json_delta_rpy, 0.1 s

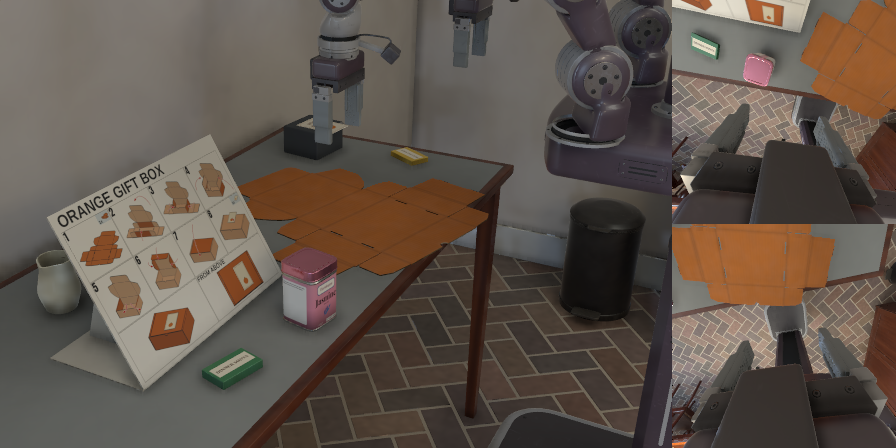R 349 -23 1153, 0 0 -100, 0 -100 0, 94. L 425 394 1114, 0 0 -100, 0 -100 0, 94. Base. Camera -219 1603 1579, 43 -80 -43, -88 -47 0

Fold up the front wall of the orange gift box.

{"left": {"position": {"x": 0.4, "y": -0.1, "z": -0.1}}, "base": {"forward": 0.7, "left": 6.2, "turn_left": -0.5}}
